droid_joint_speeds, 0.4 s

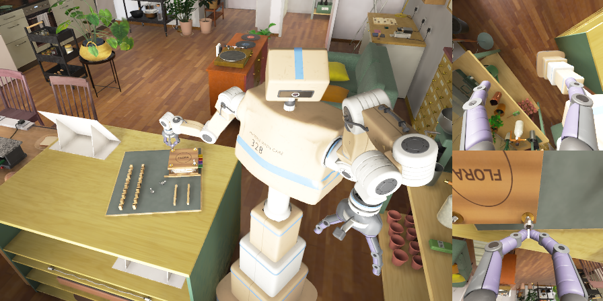R joints -4 28 67 69 9 -83 -34, 63 -756 111, -17 -26 -95, 75 -66 4, 0, tips 0 -7 146, 0 9 146. L joints 157 1 127 76 84 72 -57, 339 423 615, 0 0 -100, 0 -100 0, 126, tips 0 75 146, 0 -74 147. Torso joints 747. Base. Camera 816 540 1241, -53 -57 -63, -73 68 -1

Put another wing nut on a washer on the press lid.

[0.01, 0.00, -0.01, -0.06, 0.00, 0.06, 0.01, 1.00, 0.000, 0.000, 0.000, 0.000, 0.000, 0.000, 0.00, 0.00, 0.01, 0.00, 0.00, 0.01, 0.01, 0.00, 0.000, 0.000, 0.000, 0.000, 0.000, 0.000, 0.000, 0.000, 0.000, 0.000]
